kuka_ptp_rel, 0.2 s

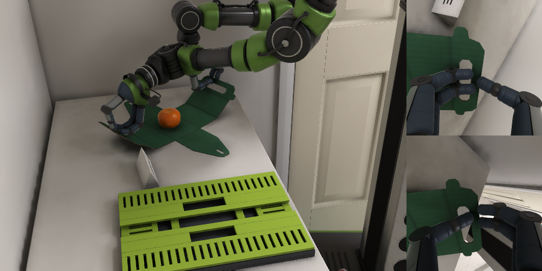R joints -18 9 88 0 -97 153, 440 -146 67, -45 -46 -77, -54 -55 64, 6, tips 0 -10 128, 12 13 130, -12 13 131. L joints -25 23 54 -84 -69 -80, 677 147 65, 44 45 -77, 54 55 63, 3, tips 0 12 129, 12 -10 131, -12 -4 127. Torso joints 759. Base. Camera 377 1189 686, 7 -85 -52, -100 -5 -4

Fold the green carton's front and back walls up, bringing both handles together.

R: PTP_REL {A1 1.86, A2 -3.99, A3 4.60, A4 2.93, A5 4.35, A6 -1.59}
R: GRIP(0.0)
L: PTP_REL {A1 2.20, A2 0.98, A3 0.04, A4 6.24, A5 2.60, A6 -3.72}
L: GRIP(0.0)
L: SET_index({index_x 0.0, index_y 0.0, index_z 1.0})
